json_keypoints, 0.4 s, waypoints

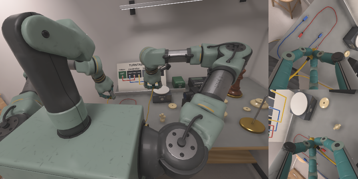R 504 -128 251, 50 0 -87, -87 0 -50, 3, tips 0 -5 143, 11 4 145, -11 5 145. L 428 105 227, 37 -5 -93, 92 -13 37, 4, tips 0 6 143, 11 -4 145, -11 -4 145. Base. Camera -144 -179 629, 83 21 -51, 18 -98 -10
{"right": {"points": [444.3, -128.1, 355.4, 513.9, -128.2, 257.0, 493.6, -128.3, 245.4], "thumb": [0.0, -5.1, 142.9], "index": [11.2, 4.3, 145.2], "middle": [-11.0, 4.6, 145.1]}, "left": {"points": [383.9, 110.8, 338.5, 439.2, 103.2, 231.6, 417.2, 106.3, 222.7], "thumb": [0.0, 6.2, 142.7], "index": [11.5, -3.9, 144.8], "middle": [-10.8, -4.3, 144.6]}, "base": [0.0, 0.0, 0.000]}

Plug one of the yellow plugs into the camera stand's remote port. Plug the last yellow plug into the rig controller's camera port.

{"right": {"points": [445.7, -127.6, 355.4, 520.1, -127.9, 259.6, 489.1, -128.0, 242.1], "thumb": [0.0, -3.9, 142.5], "index": [-21.8, -2.7, 121.2], "middle": [21.9, -2.4, 122.1]}, "left": {"points": [384.5, 110.9, 337.8, 445.3, 102.7, 233.1, 412.2, 107.3, 219.7], "thumb": [1.0, 5.9, 142.7], "index": [-21.5, 2.1, 120.9], "middle": [21.2, 1.7, 122.6]}, "base": [22.6, -107.1, 0.027]}
